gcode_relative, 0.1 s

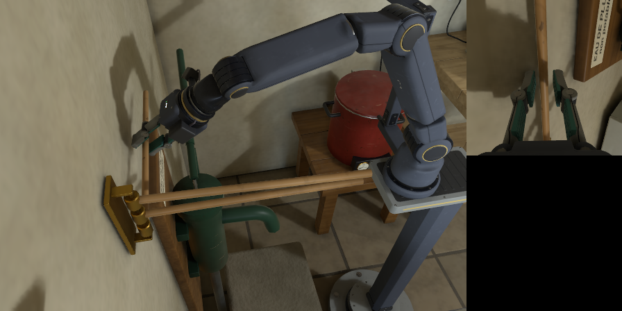R 714 17 1266, 72 -18 -66, -68 0 -74, 24. Camera 600 529 1763, -6 -67 -74, -99 15 -6

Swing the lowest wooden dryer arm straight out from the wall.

G91 G1 X-1.3 Y-0.1 Z0.1 A-0.2 B0.8 C-0.4 S16.1
